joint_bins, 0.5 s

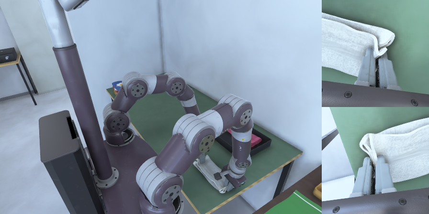R joints -5 51 23 94 43 15 -37, 433 -119 799, -1 18 -98, 1 98 18, 9. L joints -11 38 49 75 34 18 -22, 432 78 799, 1 -18 -98, 1 98 -18, 9. Torso joints 743. Base. Camera -87 -533 1629, 38 77 -52, 87 -48 -7

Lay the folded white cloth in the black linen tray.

128 118 124 138 120 130 136 12 128 117 126 138 123 130 133 14 128 128 128 128
